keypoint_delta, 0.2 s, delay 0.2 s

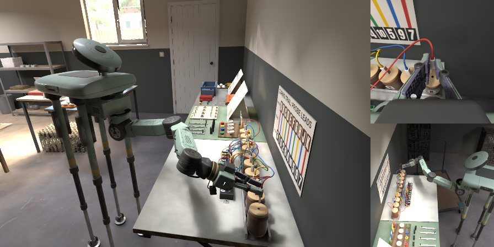R 222 487 594, 91 41 -8, -9 1 -100, 11. Base. Camera 1501, -1 38 93, 100 3 0

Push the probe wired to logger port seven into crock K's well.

R499511500499500486501500508 B500500500
